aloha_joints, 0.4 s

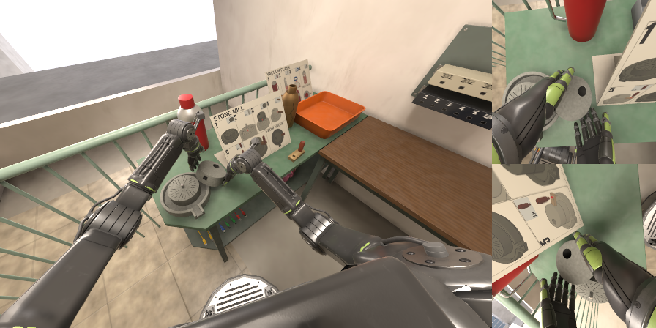R joints 27 10 -30 93 27 -69 159, 585 -20 128, 67 72 -19, 1 -26 -97, 28, tips 55 104 74, 27 143 97, 4 150 106, -18 145 98, -41 125 83. L joints 57 5 -46 63 41 -89 91, 588 -7 132, -19 -62 -76, -60 -54 59, 29, tips 56 -104 74, 26 -144 97, 4 -153 102, -18 -145 97, -40 -123 85. Torso joints 447. Base. Head -15 48. Camera 100 -21 654, 64 -17 -75, -26 -97 0
[0.991, 0.085, -0.795, 1.099, 0.712, -1.545, 1.593, 0.31, 0.056, -0.104, 0.074, 0.026, -0.144, 0.097, 0.004, -0.153, 0.102, -0.018, -0.145, 0.097, -0.040, -0.123, 0.085, 0.477, 0.179, -0.521, 1.626, 0.470, -1.196, 2.783, 0.29, 0.055, 0.104, 0.074, 0.027, 0.143, 0.097, 0.004, 0.150, 0.106, -0.018, 0.145, 0.098, -0.041, 0.125, 0.083, 0.447, 0.000, 0.000, 0.000, -0.262, 0.844]

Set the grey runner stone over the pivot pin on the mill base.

[0.970, 0.069, -0.807, 1.123, 0.693, -1.545, 1.624, 0.31, 0.056, -0.104, 0.074, 0.026, -0.144, 0.097, 0.004, -0.155, 0.101, -0.017, -0.145, 0.097, -0.039, -0.123, 0.085, 0.516, 0.133, -0.533, 1.575, 0.448, -1.198, 2.791, 0.29, 0.055, 0.104, 0.075, 0.026, 0.143, 0.097, 0.004, 0.154, 0.101, -0.018, 0.145, 0.098, -0.040, 0.125, 0.084, 0.447, 0.000, 0.000, 0.000, -0.265, 0.844]
